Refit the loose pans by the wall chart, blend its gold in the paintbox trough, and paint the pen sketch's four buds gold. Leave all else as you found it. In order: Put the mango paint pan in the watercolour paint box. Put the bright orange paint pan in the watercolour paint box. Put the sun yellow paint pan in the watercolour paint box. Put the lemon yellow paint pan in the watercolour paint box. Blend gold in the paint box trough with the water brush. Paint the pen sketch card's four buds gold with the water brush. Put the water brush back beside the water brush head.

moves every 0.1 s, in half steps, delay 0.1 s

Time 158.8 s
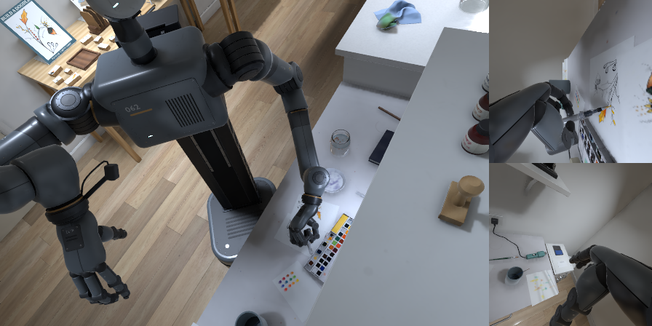C555 R411634289500600500517500401096t517487622i529606623m506607625r482607621e321610326 L501751326526566429588514545001t517467608i525443609m506456569r487459562e500681445

hold
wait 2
L502500499
L504500500
L503500498
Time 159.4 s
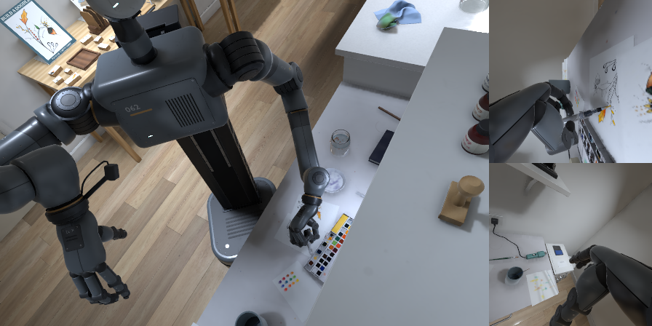C555 R411634289500600500517500401096t517487622i529606623m506607625r482607621e321610326 L501751326526566429588514545001t517467608i525443609m506456569r487459562e500681445

hold
hold
L502498499
hold
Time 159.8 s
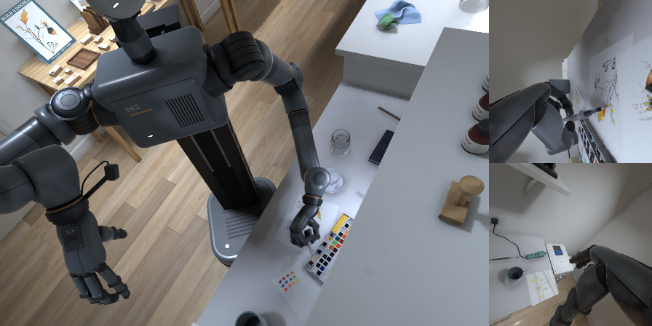C555 R411634289500600500517500401096t517487622i529606623m506607625r482607621e321610326 L502751325526566429588514545001t517467608i525443609m506456569r487459562e500681444

hold
hold
hold
L499498503
L499494506
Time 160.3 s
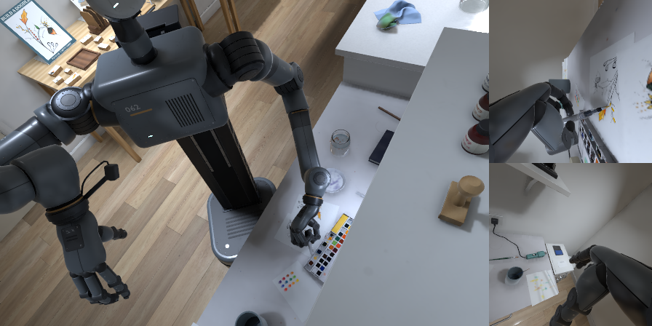C555 R411634289500600500517500401096t517487622i529606623m506607625r482607621e321610326 L502751326526566429588514545001t517467608i525443609m506456569r487459562e500680445

L508492509
L519492511
L515494505
L506500498
